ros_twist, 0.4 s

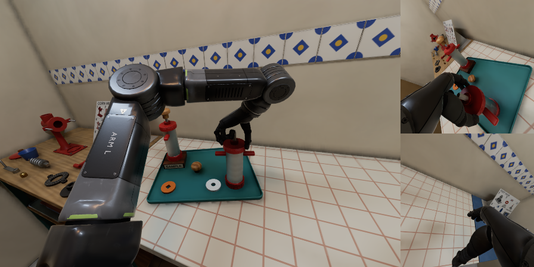R 528 -220 1140, -1 0 -100, 100 0 -1, 96, tips 15 -12 123, 21 106 124, 4 106 125, -13 107 122, -28 104 102. L 495 317 1036, 1 0 -100, 22 -98 0, 68, tips 15 -4 125, 24 -87 125, 6 -87 125, -10 -40 63, -21 -39 56. Head 47 21. Camera 138 67 1303, 58 68 -45, 72 -69 -11

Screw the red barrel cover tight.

right_twist: {linear: {x: -0.001, y: -0.001, z: 0.000}, angular: {x: 0.00, y: 0.00, z: 0.00}}
right_gripper: {position: 0.096}
right_thumb: {thumb_x: 0.000, thumb_y: 0.000, thumb_z: 0.000}
right_index: {index_x: 0.000, index_y: 0.000, index_z: 0.000}
right_middle: {middle_x: 0.000, middle_y: 0.000, middle_z: 0.000}
right_ring: {ring_x: 0.000, ring_y: 0.000, ring_z: 0.000}
right_little: {little_x: 0.000, little_y: 0.000, little_z: 0.000}
left_twist: {linear: {x: 0.001, y: 0.001, z: -0.020}, angular: {x: 0.00, y: 0.01, z: -1.05}}
left_gripper: {position: 0.053}
left_thumb: {thumb_x: 0.000, thumb_y: -0.003, thumb_z: -0.002}
left_index: {index_x: 0.000, index_y: 0.007, index_z: -0.002}
left_middle: {middle_x: 0.001, middle_y: 0.004, middle_z: -0.003}
left_ring: {ring_x: 0.000, ring_y: 0.000, ring_z: -0.006}
left_little: {little_x: -0.001, little_y: -0.003, little_z: -0.006}
head: {pan: 0.00, tilt: 0.00}
